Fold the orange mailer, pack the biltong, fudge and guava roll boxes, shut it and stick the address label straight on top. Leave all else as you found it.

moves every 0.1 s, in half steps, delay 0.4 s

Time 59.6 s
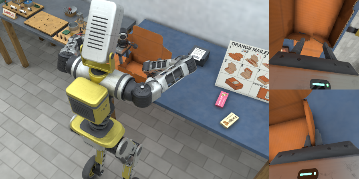C549 R533814554530584545583500444009e563728492 L480802582501600500445501417063e409753570

R516542493
R516542493
hold
hold
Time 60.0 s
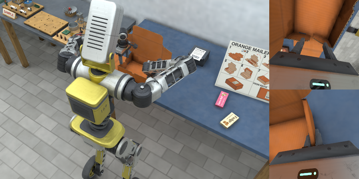C549 R533815554530584545583500444009e563728492 L480802582501600500445501416063e409753570

R515530495 L493486505500498502483
R513520496498502500495e500504500 L486456510500490502500
R513514496 L484456519498470500500
R511510496 L477480522498452500500
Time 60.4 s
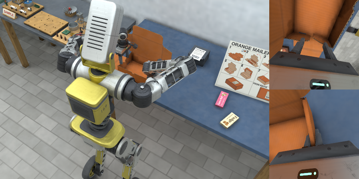C549 R533815554529585544583501444009e564729492 L480801582501600500445501416063e409753570

R509510498 L471500525496444499500
L468504526496444499500
L468506528496444499500
L468506528496444499500
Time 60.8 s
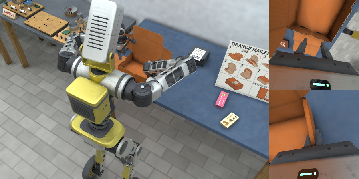C549 R534815554529585544583501444009e564728492 L476795585500600499459499409046e407751571

L466506528496444499500
L466506528496444501500
L468506526498444500500
L468506526498444500500
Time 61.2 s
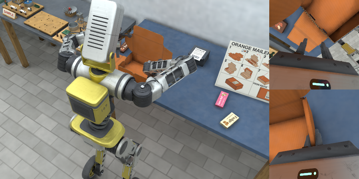C549 R534815554529585544583501444009e564728492 L469795591502600497501497400046e401751570

L468506528496444499500
L468506528496444499500
L466508528496444499500
L468506526496446499500
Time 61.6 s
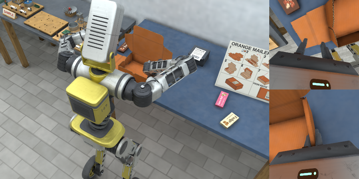C549 R534815554529585544583500444009e564728492 L462796596504600496542494410046e396752569

L482504517498466500500
L495502505
hold
hold
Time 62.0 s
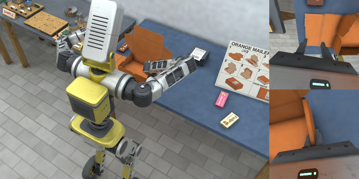C549 R534815554529585544583500444009e564728492 L454797603507600495576491436046e391753567

hold
hold
L502500500
L502500498
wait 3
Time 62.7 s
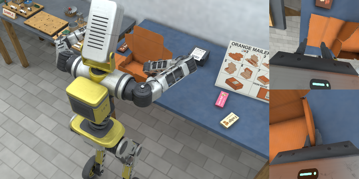C549 R534815554530585544583500444009e564728492 L453797604508600495582491443046e389753567

L499534504
L500566508
L500578510
L498574510
L499558504
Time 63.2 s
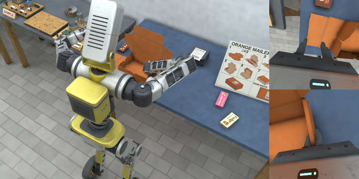C549 R534815554530585544583500444009e564728492 L453797603508600495582491443046e389753567

L502538500
L504524499e502502500
L504516499
L506508499
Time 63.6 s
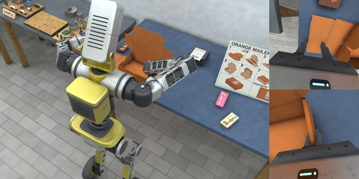C549 R534815554530585544583500444009e564728492 L453812605508600495582491443046e391758565

L509504496
L511502494500500500500
L509502494
L509496494498500498500
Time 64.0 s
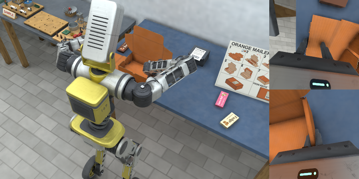C549 R534815554530585544583500444009e564728492 L453818605508600495582491443046e391759565

L509490496497500495500
R502510500 L509478496495500493500
L509470494494500491500
L514464492492500490500
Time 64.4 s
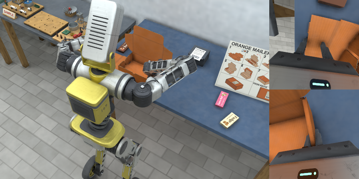C549 R534815554530585544583500444009e564728492 L454819605507600496582492444047e392759565

L518460489490502488500
L525456485490502486500
L530456479490500486500
L540460473487500481500
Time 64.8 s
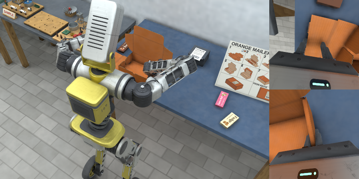C549 R534815554530585543583500444009e564728491 L454815604510599494582488444047e391758565

L545466470486502479500
L547478468485502481500
L547490468487502483500
L543502470490500488500
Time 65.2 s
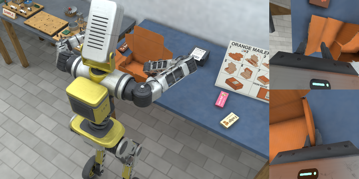C549 R534815553530585543583500444009e564728491 L458805602518598488581478445047e390756566

L533508478495500493500
L502496500500500502500
L467480522506500511500
L443478540511500516500
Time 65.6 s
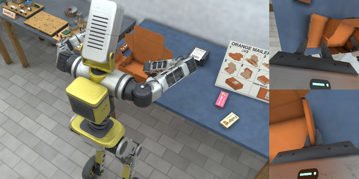C549 R534815553530585543583500444009e564728491 L466798596530593480577464447046e392757566

L430490548515500519460
L422510554513500519460
L424522555511500516474
L452518536506500509500
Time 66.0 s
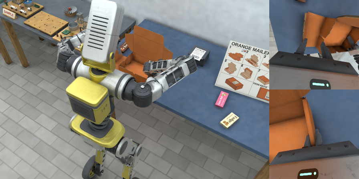C549 R534815553530585543583500444009e564728491 L467796596529594480577465447046e393756566

L483508513
L498502502
hold
L502508500
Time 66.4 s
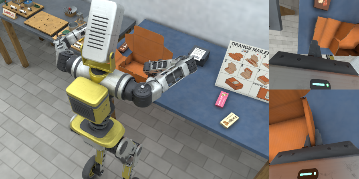C549 R534815553530585543583500444009e564728491 L451797607516598489581481445000e388753566

L508550502497502495500e505512497
L514592501494506491500e512528492
L517596495490504488500e514536489
L521576488490502486500e512532490
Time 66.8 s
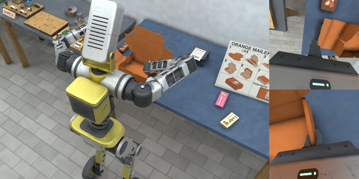C549 R534815553530585543583500444009e564728491 L448798608515598490581483444000e387752566

L519544487
L519516487498500498500
L526498483
L533494476
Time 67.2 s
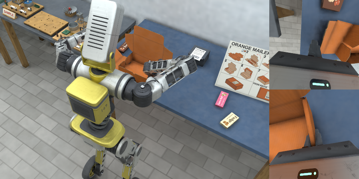C549 R534815554530585543583500444009e564728491 L451813608520597485579475443000e389758565

L537492475
L537490477
L528482483
L516474491500500500510
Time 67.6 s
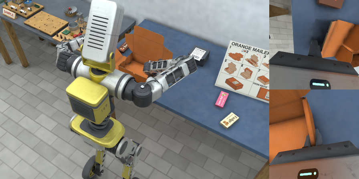C549 R534815554530585543583500444009e564728491 L455818605524596483577471444000e391760564

L514466490497500495509
L521464484494500491513
L526464483490500488500
L533466476487502483513
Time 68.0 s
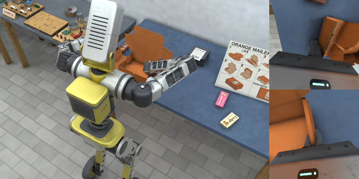C549 R534815554530585543583500443009e564728491 L462816600523596483578471444000e393761564

L538472473485502481500
L543478470489502484508
L545484468498500489500
L545490470509500496500
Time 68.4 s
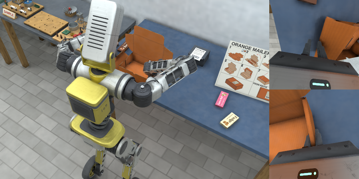C549 R535815553530585543582500443009e564728491 L465807598528594480576466446022e392759565

L543498476522500502500
L540502481531498506504
L535510486536496505500
L535522486540496504503
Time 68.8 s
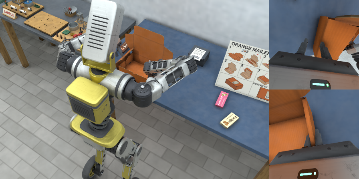C549 R535815553530585543583500444009e564728491 L474801592539589475572454448042e394761565

R497510504502500500500 L528532493548492507500
L518530503551488508500
R498510502 L511528508550486504500
L506528511545488501500
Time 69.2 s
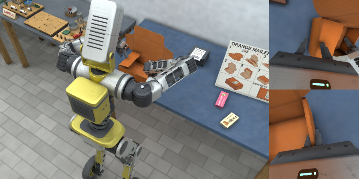C549 R535815553530585543582499443009e564728491 L481800588537593495574468440045e395761565

L498532512526492501500
L493528513510496500494e494504497
L492522511
L492514509500500502483
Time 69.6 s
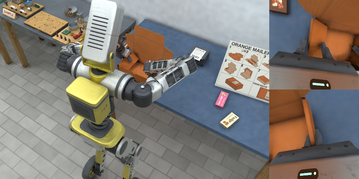C549 R535815553530585543582500443009e564728491 L487805587533589532579493439048e397765563

L493510507
L493508507500500500492
L495510507
L494510509500498502494
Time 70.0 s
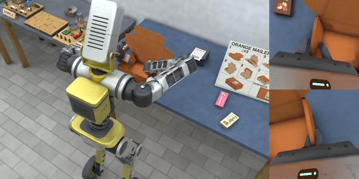C549 R535815553530585543582500443009e564728491 L486810589532584543581500441042e396767562

L492516509
L495520507
L495526505
L495526505499500504497
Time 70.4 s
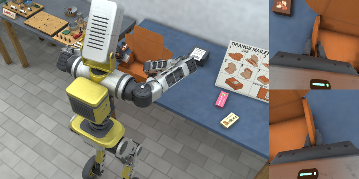C549 R534815554529585543582500443009e564728492 L485811589533584543581499441019e395767561

hold
L495518503499500504494
hold
hold
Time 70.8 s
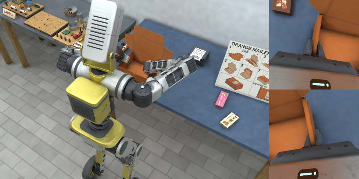C549 R534815554529585543582500443009e564728492 L485813589533584543581499441014e395768561

hold
hold
L498522502
L498526502
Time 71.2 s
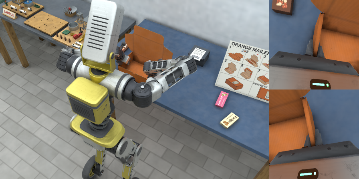C549 R534815554529585543582500443009e564728492 L485814590531584544581500442009e396768561

L498530502
L498536502
L498538502
L498542502
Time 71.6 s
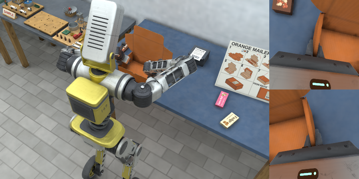C549 R534815554529585543582500443009e564728492 L485814590531584544582500442009e396768561

L498544502
L498544502
L498544502
hold
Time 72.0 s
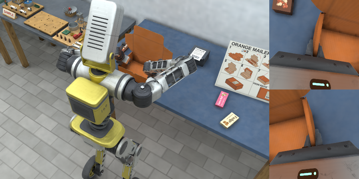C549 R534815554529585543582500443009e564728492 L485814590531584544582500442009e396769561

hold
R507498507500500498519 L500522502498502502500
R509490516 L504506503498500502519
R509488516 L506496503
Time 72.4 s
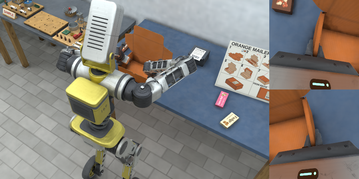C549 R534815554529585543582500443009e564728492 L485815590531584544582500443009e396769560

R501486504498500502500 L506484501500500500500
R494456489486500510500e504460491 L499466494493500505500
R486424477474500517500e510434482 L490448486482500511500
R483410474467500522500e508436479 L483428474472500519500
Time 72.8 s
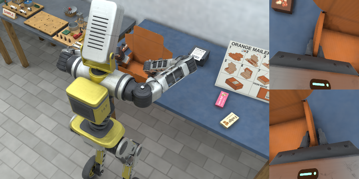C549 R535814555530585543582500443028e564728492 L485815590530585543582500443011e396769561

R481414474467500522500e506450481 L473422460467500524500
R487446483479500514500e505470487 L458448441474500517500
R495482493493500507500e501490496 L445484426486500508500
L434514422495498503500
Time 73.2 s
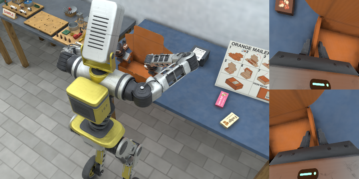C549 R534805553524591534582500443028e565720490 L484808589526589538582500443028e398766563

R500500500 L429528427500498500540
L420528440502496498540
L411522454505496497540
L409514484507496497500
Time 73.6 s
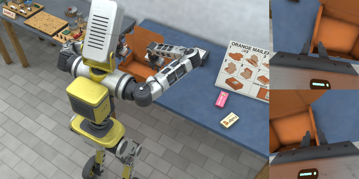C549 R531793550514597520582500443028e566712487 L476797577515596521582500443028e397761565

L421506519507494497500
L464500558
L510494587
L532490600500500500500e536504525
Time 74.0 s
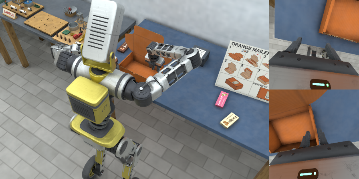C549 R531793550514597520582500443028e566712487 L458802564516596524584500446086e379760559

L536490601e543504529
L536490599502498498500
L538490599
L538488601
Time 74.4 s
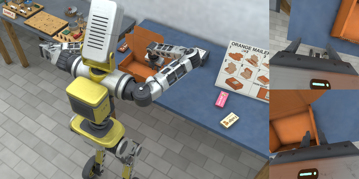C549 R531793550514597520582500443028e566712487 L450802575517595527585500448086e369754556

L536488601
L536490599
L538490599502498498500
L538490601
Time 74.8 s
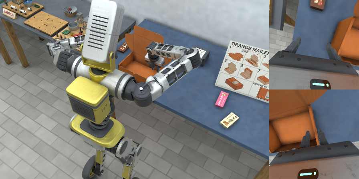C549 R531793550514597520582500443028e566712487 L458800597517595528586500449086e379755562

L535490592
L522494557504500501500
hold
hold
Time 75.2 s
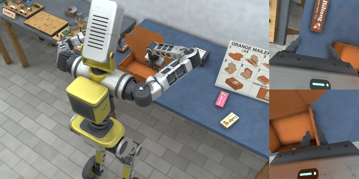C549 R531793550514597520582500443028e566712487 L466797619517594528586499449086e394755567

hold
hold
hold
R500500498
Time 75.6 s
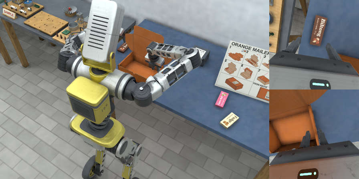C549 R531793550514597520582500443028e566712487 L471796631517594529586500449086e405753570

L498500502
hold
hold
hold
L524536515
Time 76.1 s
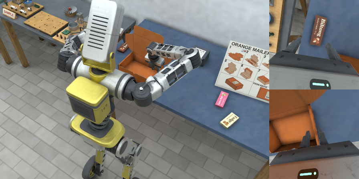C549 R531793549514597520582500443028e566712487 L471796631517594530586500449086e405753570

L546572527500502500500
L546580525
L529566518
L513556509
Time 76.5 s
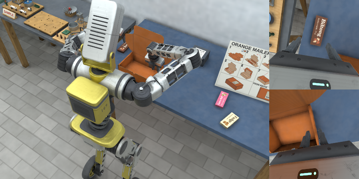C549 R531793549514597520582500443028e566712487 L471797632517594530586500449086e405753570

L504546503
L500526500
hold
hold
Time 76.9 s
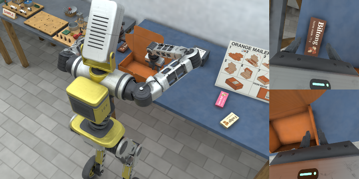C549 R531793549514597520582500443028e566712487 L479812637517594529586500448086e418756569

hold
L500502500500500500460
L500502500500500500460
L502500500500500500460
L500500500500500500460
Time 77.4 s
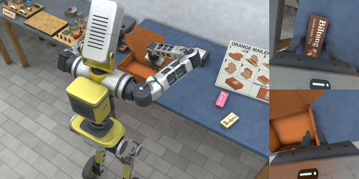C549 R531793549514597520582500443028e566712487 L479817637518594530586500448086e421758568

L500500500500502500490
L500500500500500500490
L500498500500500500490
L500490500
